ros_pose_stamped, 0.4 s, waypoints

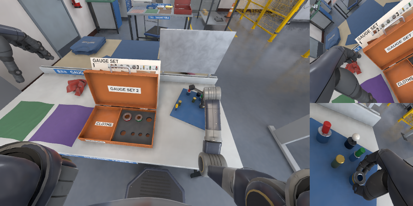R 563 -269 36, -1 0 -100, 83 -55 0, 27, tips 15 26 124, 23 67 125, 6 67 125, -10 40 59, -21 40 53. L 368 399 413, 0 0 -100, -100 0 0, 96, tips 15 12 123, 21 -106 124, 4 -106 125, -13 -107 122, -28 -104 102. Base. Head 5 52. Camera 108 8 606, 61 5 -79, 9 -100 0
right_pose: {position: {x: 0.5631, y: -0.2695, z: 0.0365}, orientation: {x: -0.881, y: -0.474, z: 0.002, w: 0.001}}
right_gripper: {position: 0.0265}
right_thumb: {thumb_x: 0.0153, thumb_y: 0.0258, thumb_z: 0.1241}
right_index: {index_x: 0.0233, index_y: 0.0674, index_z: 0.1253}
right_middle: {middle_x: 0.0062, middle_y: 0.0674, middle_z: 0.1246}
right_ring: {ring_x: -0.0097, ring_y: 0.0403, ring_z: 0.0588}
right_little: {little_x: -0.0213, little_y: 0.0398, little_z: 0.0532}
left_pose: {position: {x: 0.3678, y: 0.3994, z: 0.4134}, orientation: {x: 0.707, y: -0.707, z: 0.000, w: 0.001}}
left_gripper: {position: 0.0960}
left_thumb: {thumb_x: 0.0151, thumb_y: 0.0121, thumb_z: 0.1231}
left_index: {index_x: 0.0211, index_y: -0.1057, index_z: 0.1242}
left_middle: {middle_x: 0.0040, middle_y: -0.1062, middle_z: 0.1253}
left_ring: {ring_x: -0.0125, ring_y: -0.1069, ring_z: 0.1216}
left_little: {little_x: -0.0281, little_y: -0.1044, little_z: 0.1022}
base: {forward: 0.0000, left: 0.0000, turn_left: 0.000}
head: {pan: 0.088, tilt: 0.908}

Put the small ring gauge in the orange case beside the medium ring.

right_pose: {position: {x: 0.5589, y: -0.2670, z: 0.0635}, orientation: {x: -0.881, y: -0.474, z: 0.002, w: 0.001}}
right_gripper: {position: 0.0115}
right_thumb: {thumb_x: 0.0172, thumb_y: 0.0438, thumb_z: 0.1192}
right_index: {index_x: 0.0220, index_y: 0.0580, index_z: 0.1230}
right_middle: {middle_x: 0.0061, middle_y: 0.0592, middle_z: 0.1218}
right_ring: {ring_x: -0.0098, ring_y: 0.0412, ring_z: 0.0571}
right_little: {little_x: -0.0213, little_y: 0.0408, little_z: 0.0509}
left_pose: {position: {x: 0.3678, y: 0.3996, z: 0.4133}, orientation: {x: 0.707, y: -0.707, z: 0.000, w: 0.001}}
